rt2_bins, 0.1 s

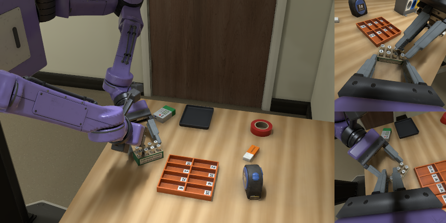R 489 29 866, -4 71 -71, 100 6 0, 17. L 491 61 821, 63 -56 -54, -66 -75 0, 72. Camera 877 -688 1486, -32 77 -55, 93 38 -1

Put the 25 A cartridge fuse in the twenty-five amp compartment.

0 128 128 126 128 128 128 209 128 128 128 128 128 128 86
